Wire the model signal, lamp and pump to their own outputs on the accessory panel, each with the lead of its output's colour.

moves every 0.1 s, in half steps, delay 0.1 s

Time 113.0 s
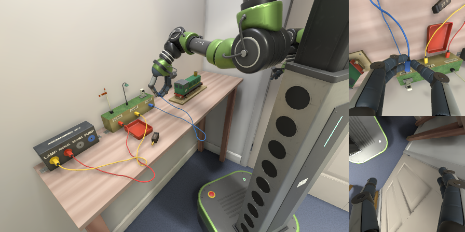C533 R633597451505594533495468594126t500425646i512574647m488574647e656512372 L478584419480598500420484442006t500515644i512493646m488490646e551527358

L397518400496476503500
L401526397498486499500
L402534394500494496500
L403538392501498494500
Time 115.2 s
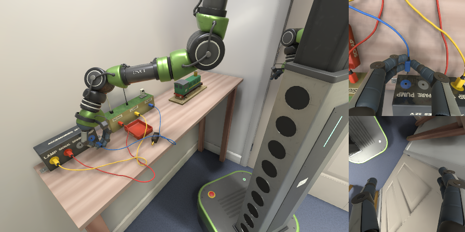C533 R632597451505594533495468594126t500425646i512574647m488574647e656512372 L426607367499600501436500423006t500515644i512493646m488490646e522531383

hold
L504500502
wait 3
L497498505
L490496511502502501500
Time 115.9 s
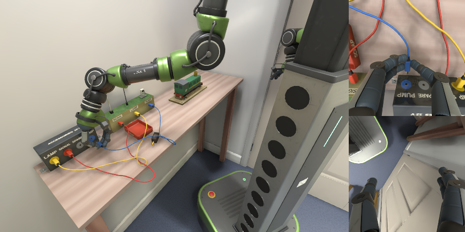C533 R632597451505594533495468594126t500425646i512574647m488574647e656512372 L426607367499600501436500423006t500515644i512493646m488490646e522531383

L481494517
L475494524503502504500
L474494523
L476496522
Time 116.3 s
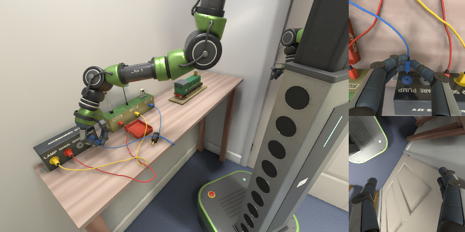C533 R632597451505594533495468594126t500425646i512574647m488574647e656512372 L423606370498600502435500424006t500515644i512493646m488490646e520531383

L480496519
L481498516
L481498516
L482498514
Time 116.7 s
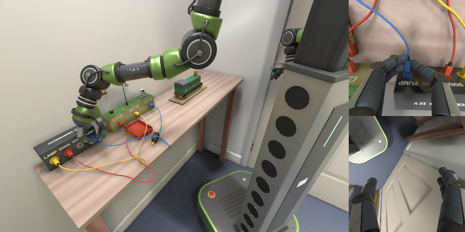C533 R632597451505594533495468594126t500425646i512574647m488574647e656512372 L420606373498600502435500424006t500515644i512493646m488490646e517530384

L482498514
L484498515
hold
L491498509
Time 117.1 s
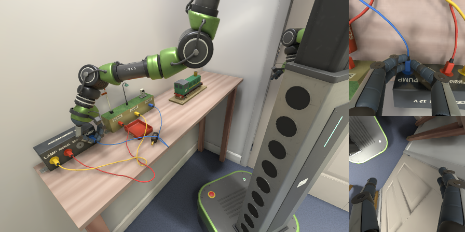C533 R633597450505594533495468594126t500425646i512574647m488574647e656512372 L418606374498600502435500424006t500515644i512493646m488490646e514530384

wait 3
L498498504t500493497i500505497m500505497
L502498501t500506500i500490500m500491500
L504498500t500520501i500474501m500477501
Lt500524501i500468501m500471501
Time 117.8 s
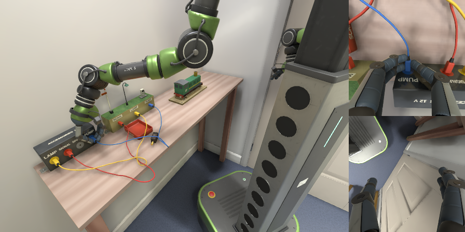C533 R633597450505594533495468594126t500425646i512574647m488574647e656512372 L418606374498600502435500424007t500515644i512493646m488490646e514530384

L506490496t500522501i500474501
L507478495t500512500m500486499
L513458491500500504500t500505500
L520442485497500510500m500497500
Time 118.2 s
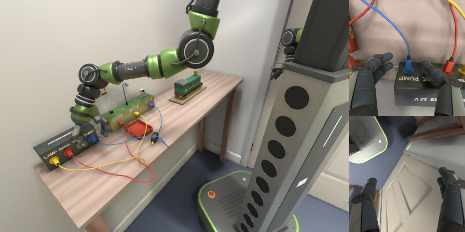C533 R632597451505594533495468595126t500425646i512574647m488574647e656512372 L418605374498600502435500424062t500541646i512461647m488462647e515530384

L530426479495500520500
L537416473492500530500
L543414470493500539500
L543416470491500542500
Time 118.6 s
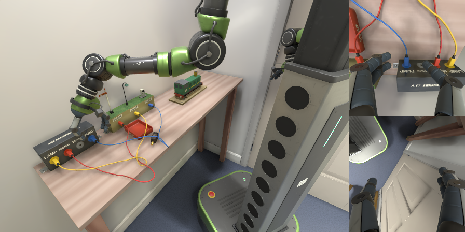C533 R632597451505594533495468594126t500425646i512574647m488574647e656512372 L422595371489599500435493424066t500542645i512459647m488459647e525532383

L539432474494500537500
L529448481493500528500
L517470488497500516500
hold
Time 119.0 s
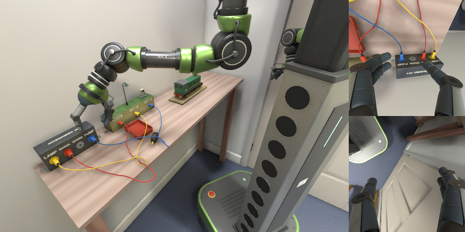C533 R633597451505594533495468594126t500425646i512574647m488574647e656512372 L428583367469595496438477425066t500542645i512459647m488459647e542532383

hold
hold
hold
hold
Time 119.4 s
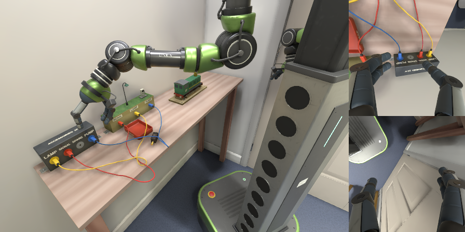C533 R632597451505594533495468594126t500425646i512574647m488574647e656512372 L428581366466594496439474425066t500542645i512459647m488459647e544532384

hold
hold
hold
hold
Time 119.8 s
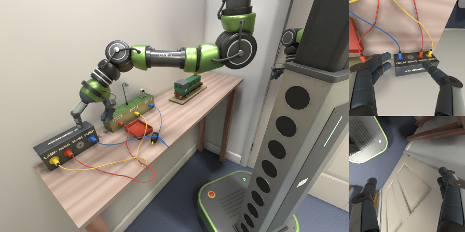C533 R632597451505594533495468594126t500425646i512574647m488574647e656512372 L428581366466594496439474425066t500542645i512459647m488459647e544532384

hold
hold
hold
hold
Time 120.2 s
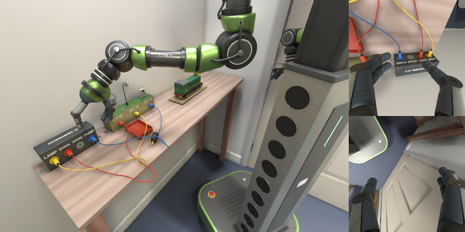C533 R632597451505594533495468594126t500425646i512574647m488574647e656512372 L428581366466594496439474425066t500542645i512459647m488459647e544532384

done
